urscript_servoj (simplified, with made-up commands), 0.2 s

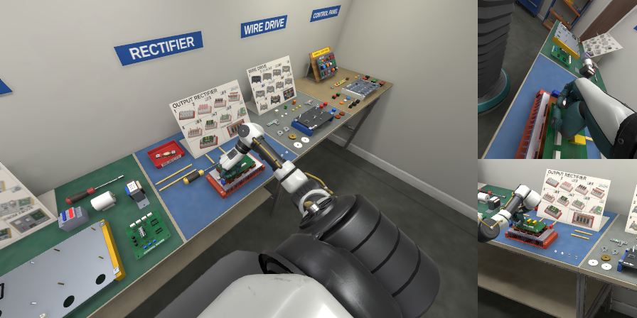R joints 15 37 93 78 -95 -70, 423 -313 83, 1 9 -100, 17 98 9, 1, tips 17 34 106, 19 57 108, 7 44 67, -10 41 60, -21 40 55. Torso joints 447. Base. Head -40 48. Camera 52 -56 699, 51 -43 -74, -64 -77 0
servoj([0.2573, 0.6380, 1.6317, 1.3649, -1.6643, -1.2139])
rq_move(252)
set_thumb([0.017, 0.034, 0.106])
set_index([0.019, 0.057, 0.108])
set_middle([0.007, 0.044, 0.067])
set_ring([-0.010, 0.041, 0.060])
set_little([-0.021, 0.040, 0.055])
set_torso([0.447])
set_base([0.000, 0.000, 0.0000])
set_head([-0.6964, 0.8345])

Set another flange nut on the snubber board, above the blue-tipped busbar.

servoj([0.1588, 0.6928, 1.7258, 1.3594, -1.4862, -1.0412])
rq_move(255)
set_thumb([0.017, 0.036, 0.105])
set_index([0.019, 0.053, 0.106])
set_ring([-0.010, 0.042, 0.059])
set_base([0.000, 0.000, -0.0003])
